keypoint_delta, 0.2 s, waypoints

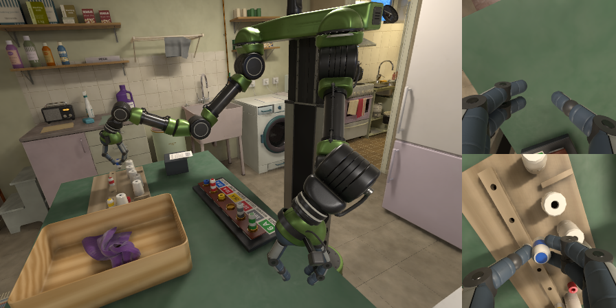R -552 409 1004, 0 100 0, 100 0 10, 13, tips 0 -15 145, 12 15 146, -12 15 146. L 106 416 356, 0 100 0, -100 0 2, 30, tips 0 24 145, 12 -23 147, -12 -23 147. Base. Camera 529, -3 38 93, 100 7 0

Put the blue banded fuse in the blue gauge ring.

R659500454516500502489499503t500507498i500494498m500494498 L499500500502500500502500500t500500501i500500500m500500500 B500500500
